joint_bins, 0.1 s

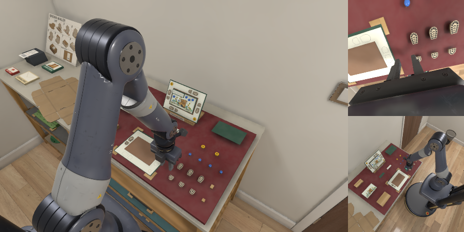R joints -1 40 112 0 28 0, 404 9 66, 1 0 -100, 2 -100 0, 31. Torso joints 545. Base. Camera 61 -285 764, 58 43 -69, 59 -81 -1

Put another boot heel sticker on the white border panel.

145 128 129 131 128 106 72 128 128 128 128
